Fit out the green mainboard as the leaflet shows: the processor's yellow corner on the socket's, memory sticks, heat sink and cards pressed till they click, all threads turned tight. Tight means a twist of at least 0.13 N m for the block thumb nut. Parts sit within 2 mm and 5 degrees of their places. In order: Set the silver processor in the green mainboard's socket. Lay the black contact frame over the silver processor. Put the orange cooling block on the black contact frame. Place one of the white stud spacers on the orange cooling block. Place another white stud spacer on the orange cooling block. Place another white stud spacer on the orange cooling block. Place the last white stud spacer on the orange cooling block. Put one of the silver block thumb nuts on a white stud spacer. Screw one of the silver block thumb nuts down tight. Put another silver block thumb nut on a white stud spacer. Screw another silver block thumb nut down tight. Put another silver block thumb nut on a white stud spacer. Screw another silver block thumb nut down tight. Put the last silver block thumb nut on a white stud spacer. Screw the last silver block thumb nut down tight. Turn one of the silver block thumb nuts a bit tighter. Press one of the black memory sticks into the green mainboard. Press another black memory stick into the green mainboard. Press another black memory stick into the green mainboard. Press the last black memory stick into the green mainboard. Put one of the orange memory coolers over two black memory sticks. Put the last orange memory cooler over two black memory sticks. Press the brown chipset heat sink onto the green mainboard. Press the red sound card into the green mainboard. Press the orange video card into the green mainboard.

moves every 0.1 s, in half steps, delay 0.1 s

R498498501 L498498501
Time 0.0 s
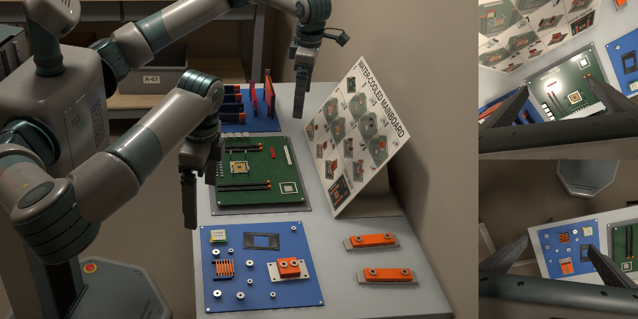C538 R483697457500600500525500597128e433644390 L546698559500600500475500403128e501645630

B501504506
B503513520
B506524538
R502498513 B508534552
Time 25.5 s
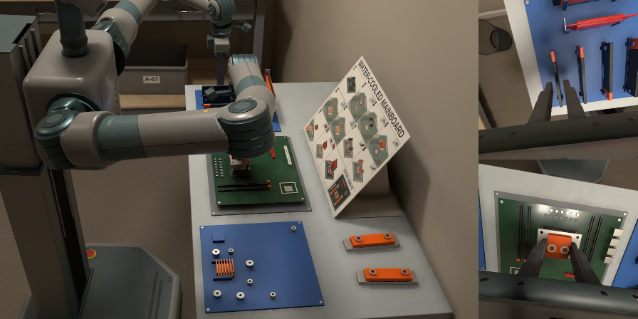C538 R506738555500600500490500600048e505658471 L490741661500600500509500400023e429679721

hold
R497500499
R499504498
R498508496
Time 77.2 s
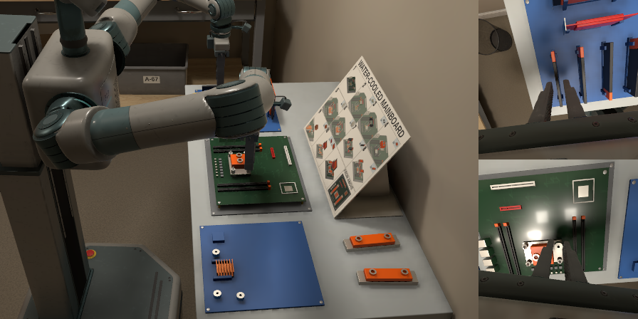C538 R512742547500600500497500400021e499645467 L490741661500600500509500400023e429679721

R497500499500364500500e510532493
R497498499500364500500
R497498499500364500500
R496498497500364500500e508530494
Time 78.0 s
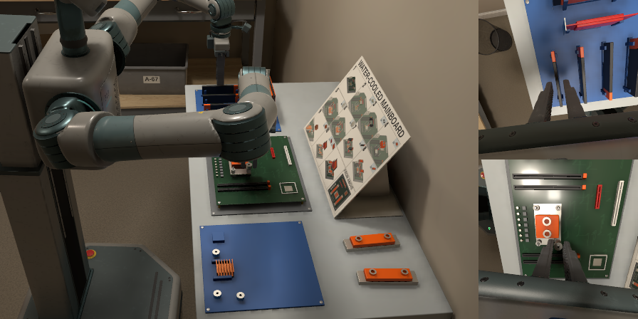C538 R512742547500600500600500506021e502656464 L490741661500600500509500400023e429679721

R499498498500364500500
R496498497500364500500e505524497
R496498497500364500500
R496498497500364500500
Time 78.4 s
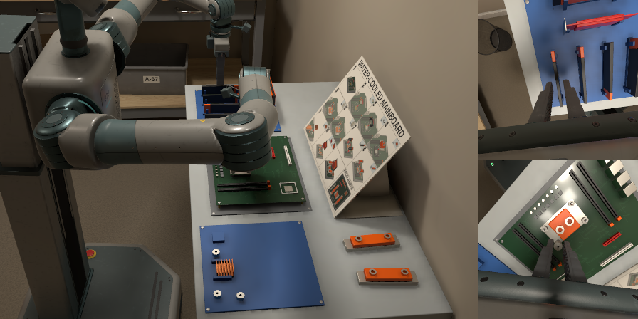C538 R512742547500600500563500577021e503661463 L490741661500600500509500400023e429679721

R499500498500362500500e505522502
R499500498500362500500
R499498498500364500500
R498498496500364500500e504520498
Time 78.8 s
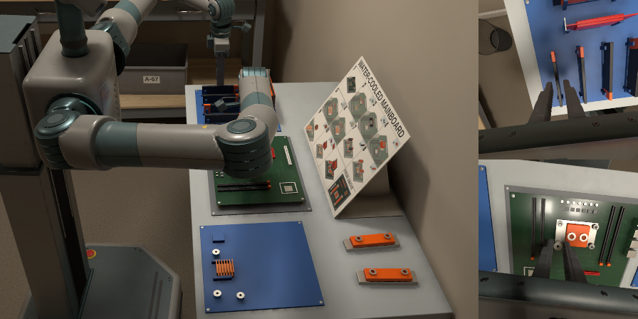C538 R512742547500600500485500599021e504664462 L490741661500600500509500400023e429679721

R499498498500364500500
R499498498500364500500
R497500499500370500500e504516503
R497500499500410500500
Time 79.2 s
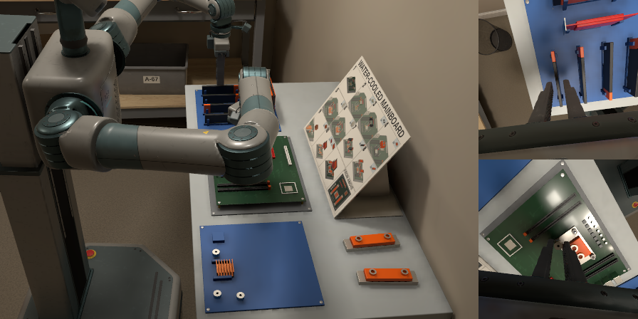C538 R512742546500600500417500556021e504668462 L490741661500600500509500400023e429679721

R499498498500454500500
hold
hold
hold
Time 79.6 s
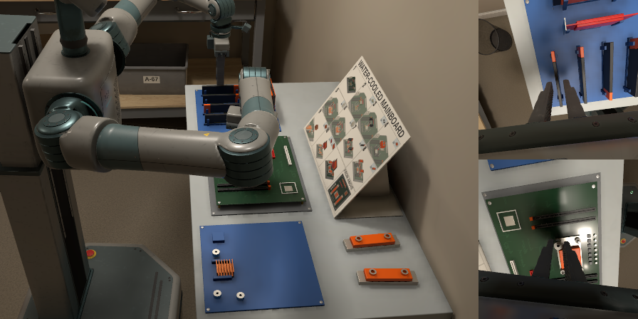C538 R512742547500600500402500519021e505669462 L490741661500600500509500400023e429679721

R496498497500546500491
R496498497499592498500
R499498498499626498500
R497498499499634498500e498480505
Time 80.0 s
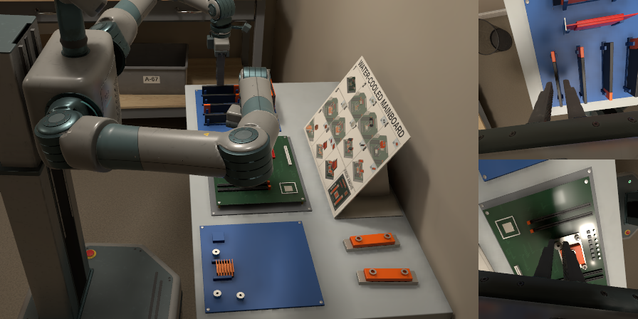C538 R512742546500600500409500541017e504668462 L490742661500600500509500400023e429679721

R497498499502636499493
R497498499502636499500
R497498499500636500500e497482504
R497498499500636500500
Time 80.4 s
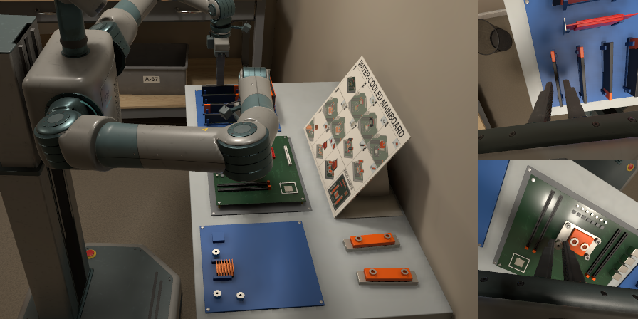C538 R512742546500600500468500595017e504665462 L490741661500600500509500400023e429679721

R497498499500638500500
R497498499500638500500e496476506
R497498499500636500500
R497498499500636500500
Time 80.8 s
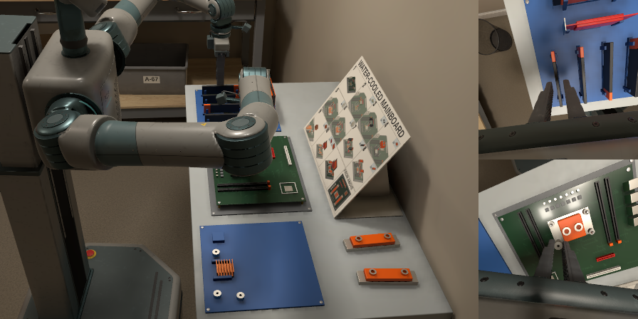C538 R512742546500600500548500588017e503662463 L490741661500600500509500400023e429679721

R497498499500636500500
R497498499500638500500e496476509
R497498499500636500500
R498498501500636500500
